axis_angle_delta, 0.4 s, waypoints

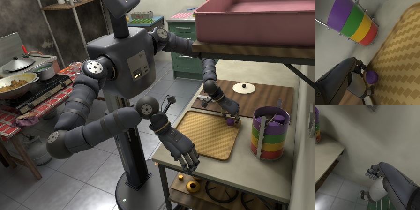R 539 -294 245, 0 0 -100, 100 0 0, 47, tips 15 16 124, 21 78 125, 4 79 125, -12 79 122, -28 81 109. L 488 239 30, 1 24 -97, -100 7 0, 30, tips 15 -15 124, 15 -78 125, 6 -43 74, -10 -41 66, -22 -39 60. Base. Camera 858 -731 833, -56 62 -55, 79 60 -14

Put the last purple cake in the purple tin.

right position: 0.0 0.0 0.0; gripper: 4.8; thumb: 0.0 0.0 0.0; index: 0.0 0.0 0.0; middle: 0.0 0.0 0.0; ring: 0.0 0.0 0.0; little: 0.0 0.0 0.0
left position: 0.0 0.0 -0.4; rotation: -0.93 -0.26 -0.25 0.5; gripper: 2.4; thumb: 0.0 -0.5 0.0; index: 0.0 0.4 0.0; middle: 0.0 0.0 0.0; ring: 0.0 0.0 0.0; little: 0.0 0.0 0.0
base: 0.0 0.0 0.1
